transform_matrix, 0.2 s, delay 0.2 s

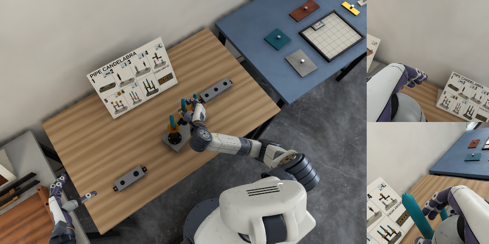R 552 -155 317, 78 19 -59, 24 -97 0, 36, tips 15 21 124, 23 71 125, 7 72 126, -10 42 59, -22 41 53. L 459 342 531, 39 -76 -52, -89 -45 0, 96, tips 15 12 123, 21 -106 124, 4 -106 125, -13 -107 122, -28 -104 102. Base. Camera 147 131 1435, 29 -20 -93, -60 -80 -2
right matrix: 0.576 0.239 0.782 0.552 0.138 -0.971 0.194 -0.155 0.806 -0.004 -0.592 0.317; gripper: 0.036; thumb: 0.015 0.021 0.124; index: 0.023 0.071 0.125; middle: 0.007 0.072 0.126; ring: -0.010 0.042 0.059; little: -0.022 0.041 0.053
left matrix: 0.239 -0.891 0.386 0.459 -0.466 -0.454 -0.759 0.342 0.852 0.001 -0.524 0.531; gripper: 0.096; thumb: 0.015 0.012 0.123; index: 0.021 -0.106 0.124; middle: 0.004 -0.106 0.125; ring: -0.013 -0.107 0.122; little: -0.028 -0.104 0.102
base: 0.000 0.000 0.000

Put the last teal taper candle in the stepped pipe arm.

right matrix: 0.576 0.239 0.782 0.543 0.139 -0.971 0.195 -0.157 0.806 -0.004 -0.592 0.324; gripper: 0.056; thumb: 0.015 0.009 0.124; index: 0.024 0.084 0.125; middle: 0.006 0.084 0.126; ring: -0.010 0.041 0.063; little: -0.021 0.039 0.058
left matrix: 0.238 -0.891 0.386 0.459 -0.467 -0.454 -0.759 0.342 0.852 0.001 -0.524 0.531
